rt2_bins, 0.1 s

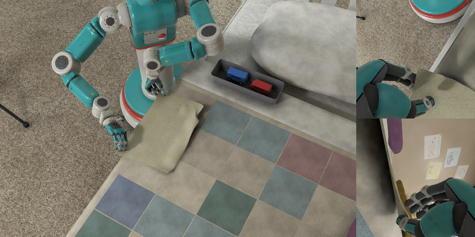R 513 -214 13, 79 -8 -61, 55 53 64, 10, tips 10 19 82, 14 40 83, 3 39 83, -8 39 80, -19 39 72. L 340 -39 16, 57 32 -75, 54 54 64, 9, tips 10 -20 82, 16 -38 83, 4 -39 83, -6 -26 44, -14 -26 39. Camera 1257 -161 1308, -52 10 -85, 26 97 -5

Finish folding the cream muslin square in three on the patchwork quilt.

0 128 127 129 128 128 128 247 128 129 128 128 127 128 128 127 128 128 127 128 128 127 128 128 128 129 128 128 128 255 128 127 128 128 130 128 128 130 128 128 128 128 128 128 128
